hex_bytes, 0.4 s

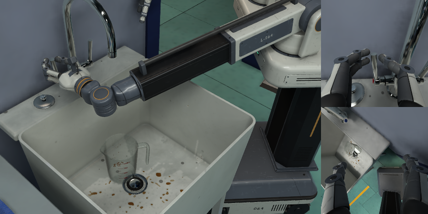R -39 679 1235, -29 92 -27, -3 28 96, 126, tips 0 -75 146, 12 74 147, -12 74 147. L -302 705 968, -70 0 71, 71 1 70, 18, tips 0 17 144, 12 -18 145, -12 -18 145. Camera 1140, 2 67 74, 100 -4 0

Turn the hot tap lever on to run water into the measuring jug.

8008028008008008010008008008008008008008008008007FE80584F7FF800800CAA800800800800800800800800800
